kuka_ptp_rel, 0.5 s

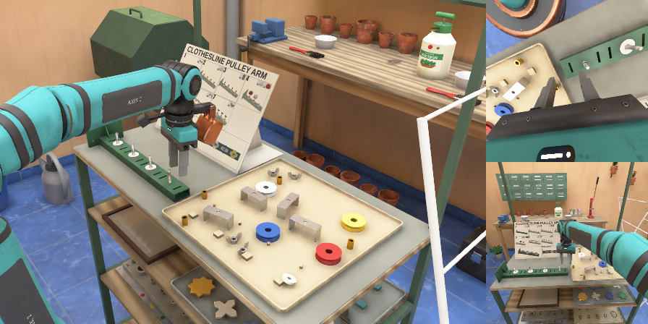R joints -25 -14 112 2 85 29, 454 192 92, -7 1 -100, 8 100 0, 43. Camera -21 -685 667, 53 69 -49, 80 -61 2

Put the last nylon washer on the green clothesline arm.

PTP_REL {A1 15.81, A2 -0.84, A3 1.83, A4 -0.82, A5 2.71, A6 -7.87}
